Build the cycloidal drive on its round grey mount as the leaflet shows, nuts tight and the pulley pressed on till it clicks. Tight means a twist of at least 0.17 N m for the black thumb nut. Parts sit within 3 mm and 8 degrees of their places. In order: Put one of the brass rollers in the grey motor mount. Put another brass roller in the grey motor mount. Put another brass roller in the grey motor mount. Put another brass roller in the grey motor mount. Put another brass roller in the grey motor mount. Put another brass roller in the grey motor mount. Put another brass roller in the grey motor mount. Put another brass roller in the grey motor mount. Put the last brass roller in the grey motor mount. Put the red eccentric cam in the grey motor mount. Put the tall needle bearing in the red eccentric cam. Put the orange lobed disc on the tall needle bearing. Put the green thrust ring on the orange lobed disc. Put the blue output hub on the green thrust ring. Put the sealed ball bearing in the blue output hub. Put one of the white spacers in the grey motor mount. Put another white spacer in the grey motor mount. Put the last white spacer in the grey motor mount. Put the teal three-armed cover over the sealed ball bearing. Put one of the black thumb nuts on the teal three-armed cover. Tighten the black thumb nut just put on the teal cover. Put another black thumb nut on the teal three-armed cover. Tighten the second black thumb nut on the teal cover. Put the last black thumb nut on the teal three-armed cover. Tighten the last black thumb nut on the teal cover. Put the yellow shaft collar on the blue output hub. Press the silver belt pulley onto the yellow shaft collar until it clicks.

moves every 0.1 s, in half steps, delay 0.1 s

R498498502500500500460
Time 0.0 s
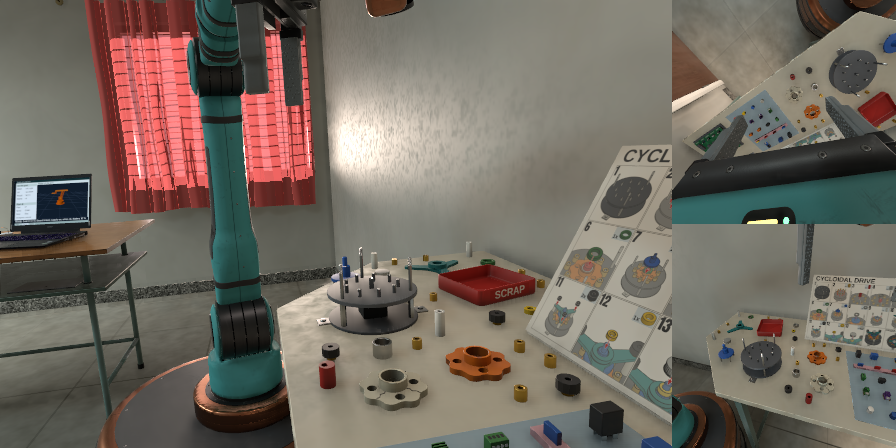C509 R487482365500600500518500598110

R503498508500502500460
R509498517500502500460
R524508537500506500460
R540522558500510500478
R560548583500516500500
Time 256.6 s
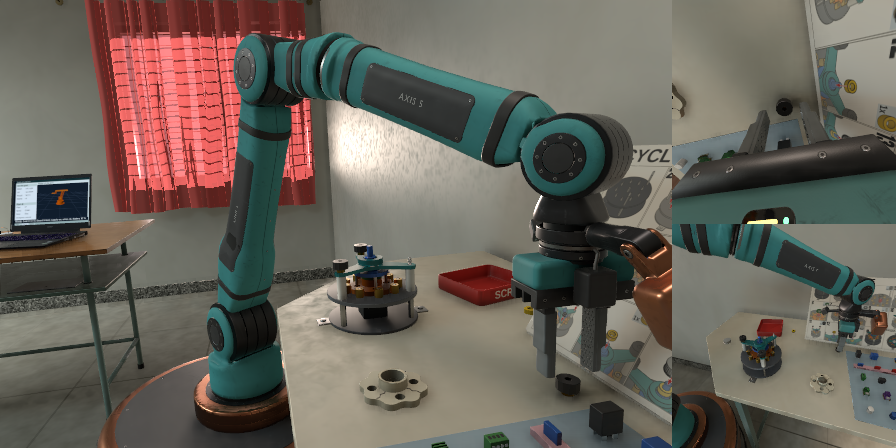C509 R562560360500600500599500515043

R500526502
R498518502
hold
hold
R498498500500500500460
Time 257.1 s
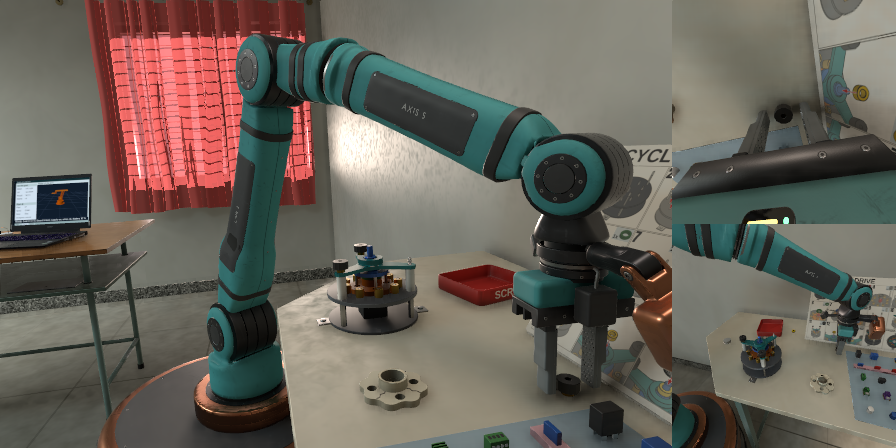C509 R562565360500600500599500515043

R498498500500500500460
R498498500500500500463
hold
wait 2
R499484504
R497468507500496500500
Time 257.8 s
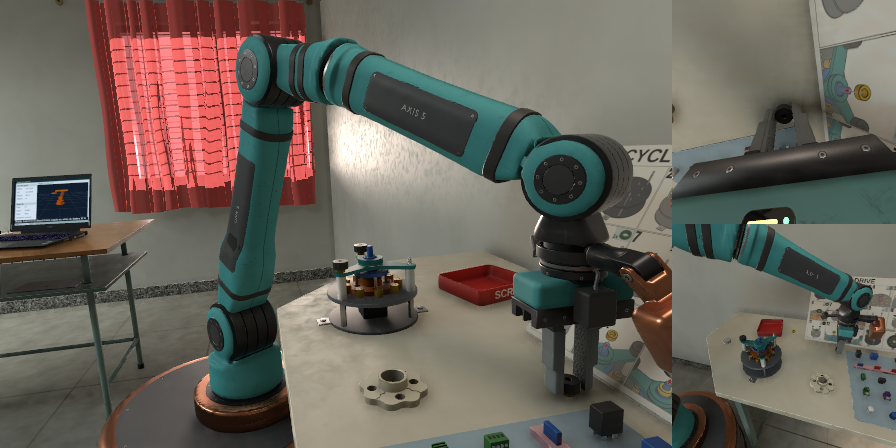C509 R562565359500600500599500515024

R489436520500484500500
R480410536500468500500
R465386560500444500500
R453378581500426500500
R440390605500410500500
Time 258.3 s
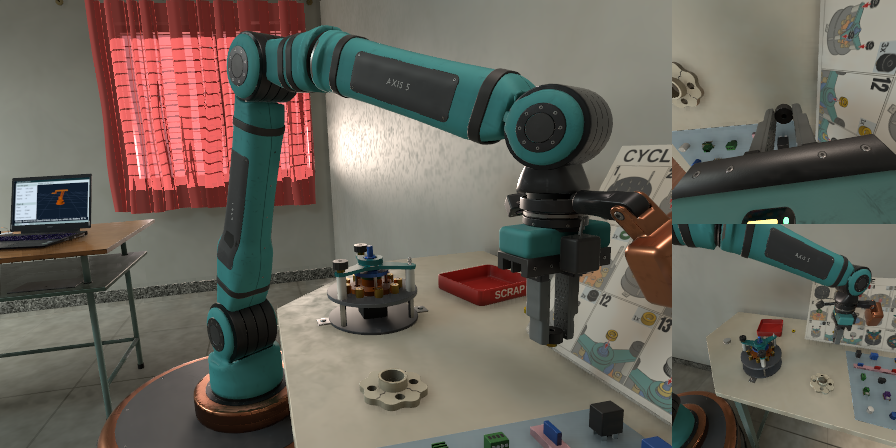C509 R557547368500600500591501541024

R431412621502402500500
R426446630502398500500
R423472632502398500500
R423490634502398500500
R425496634502398500500
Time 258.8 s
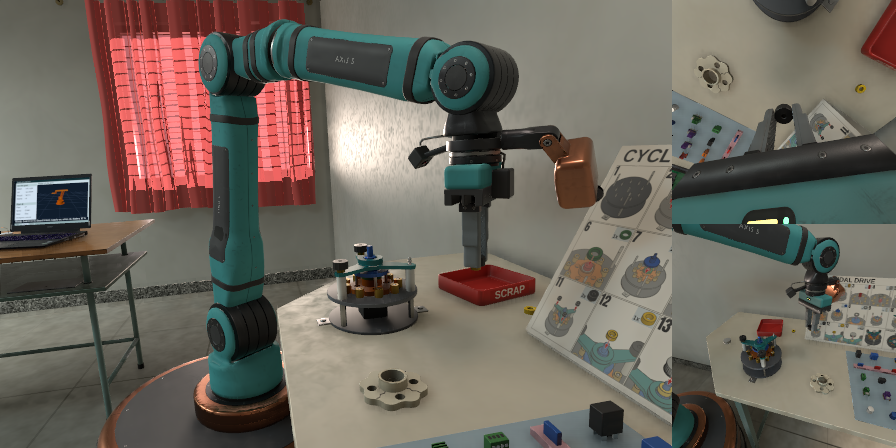C509 R542535393500600499540500592024

R429498625502400502500
R435498612502404502500
R448498590502420502500
R461500569502438500500
R477504542502462500500
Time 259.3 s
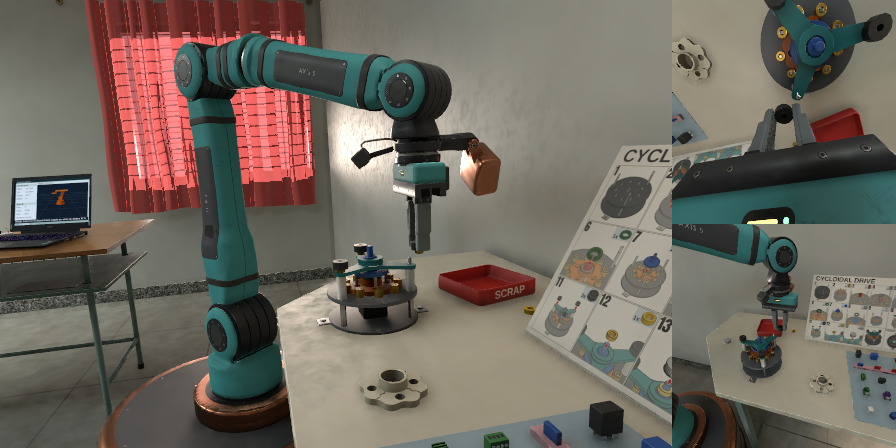C509 R529535415500600500477500597024

R488508524500480500500
R493506509500492500500
hold
hold
hold
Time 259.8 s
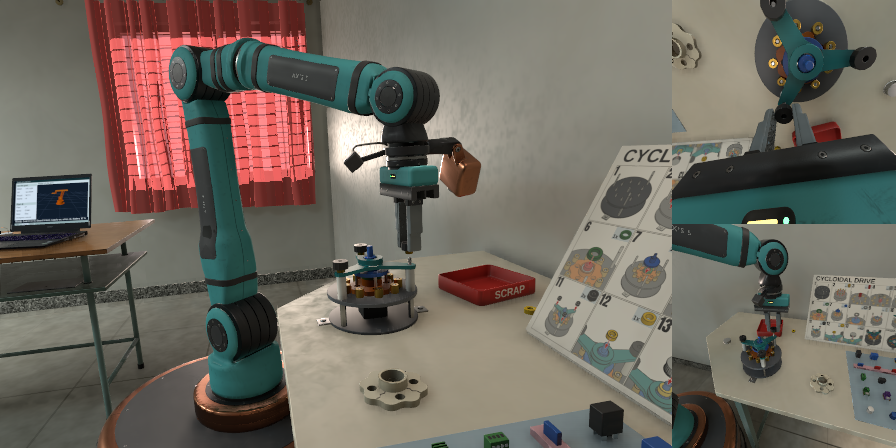C509 R528537418500600500468500595024

hold
R500500502
R500504502
R500506502
R498508500
R498508502
R499506504
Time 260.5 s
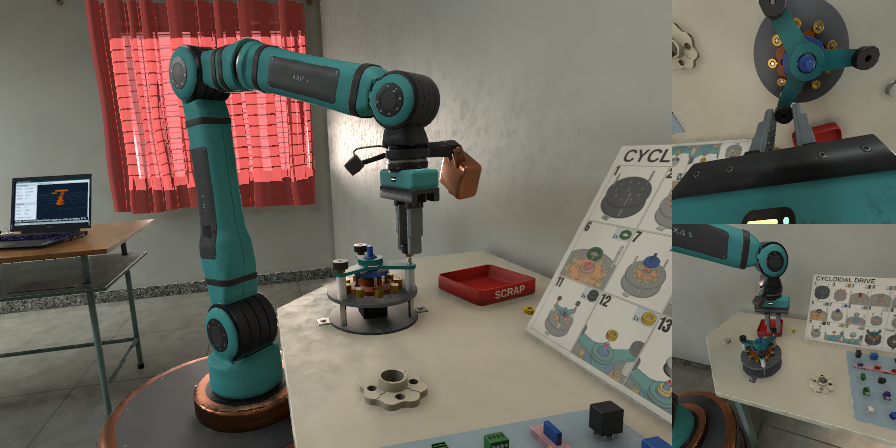C509 R528538418500600500468500595024

R501504504
R500500500
R500502500
R498504500
R498506500
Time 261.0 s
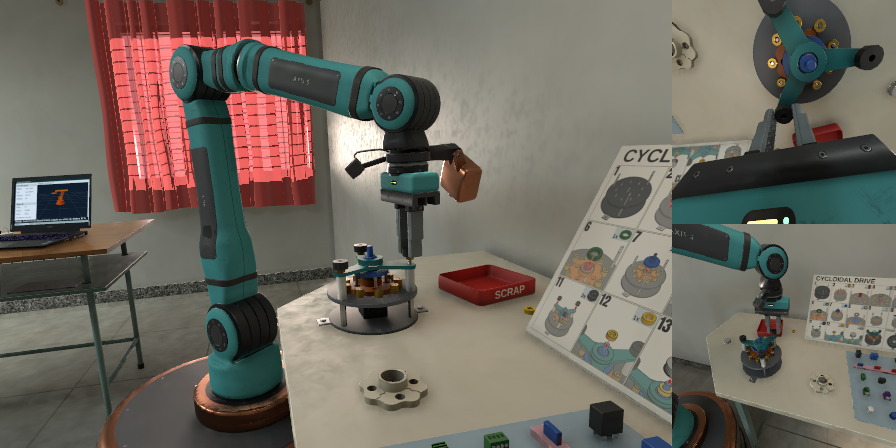C509 R528539418500600500468500595024

R496508503
hold
R498502502
hold
hold
R498500502500542500500
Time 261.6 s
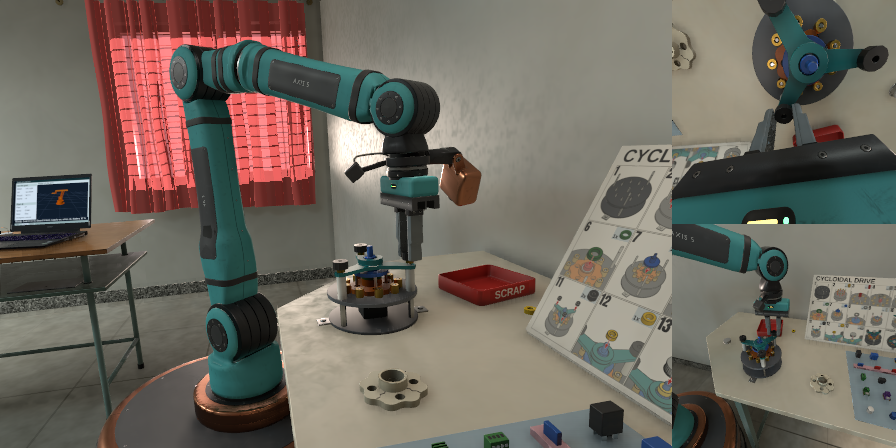C509 R528540418500600500468500595024

R498500502500586500500
R498500502500620500500
R498500502500630500500
R498500502500632500500
R498500502500634500500
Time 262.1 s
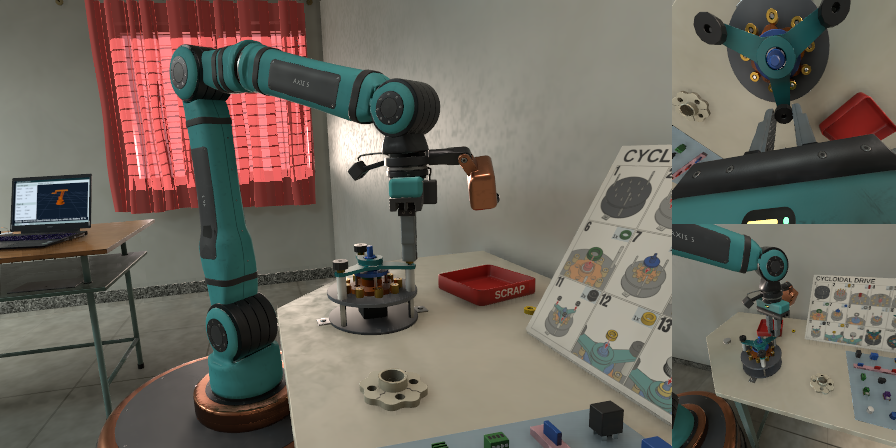C509 R528540418500600500541500591024

R498500502500634500500
R498500502500634500500
R498500502500634500500
R498500502500634500500
R498500502500634500500
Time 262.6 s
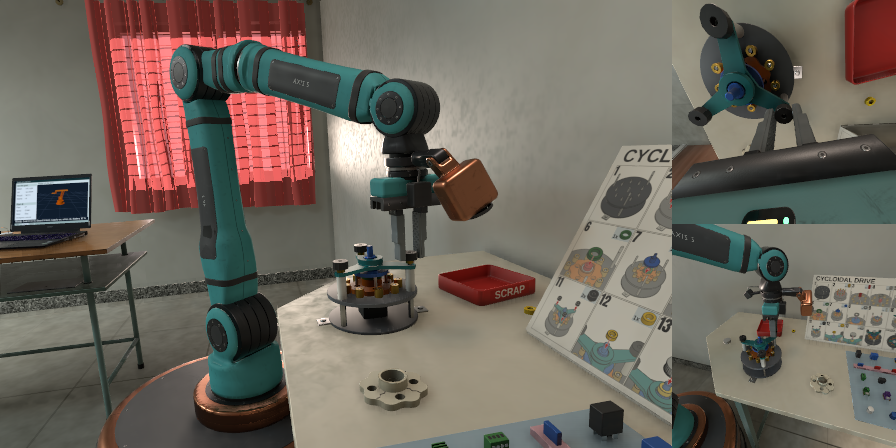C509 R528540418500600500599500517024

R498500502500632500500
R498500502500632500500
R498500502500632500500
R498500502500634500500
R498500502500634500500
